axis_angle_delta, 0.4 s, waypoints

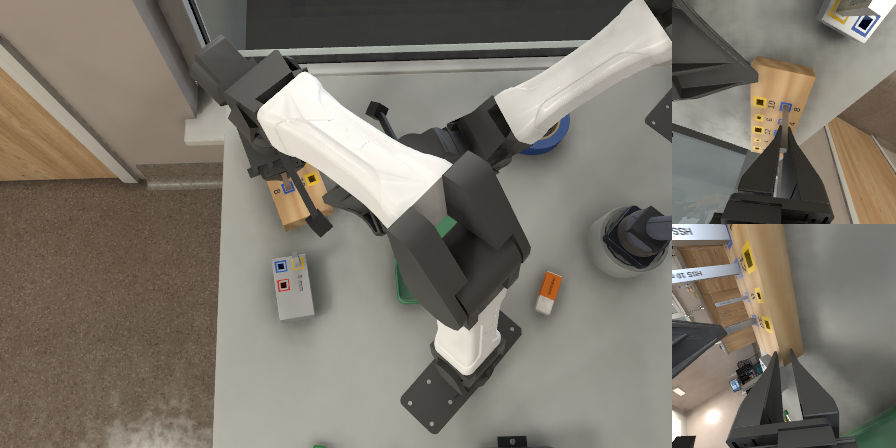R 363 250 35, 35 74 -58, -25 -52 -82, 16. L 424 287 87, 23 -12 -96, 43 90 -1, 7. Camera 161 441 812, 21 -20 -96, -72 -69 -1

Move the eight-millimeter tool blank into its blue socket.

right position: 0.0 0.0 0.0; rotation: -0.98 0.15 -0.15 0.1; gripper: 1.6
left position: -0.1 0.0 -1.6; rotation: 0.43 -0.65 0.63 0.5; gripper: 0.0
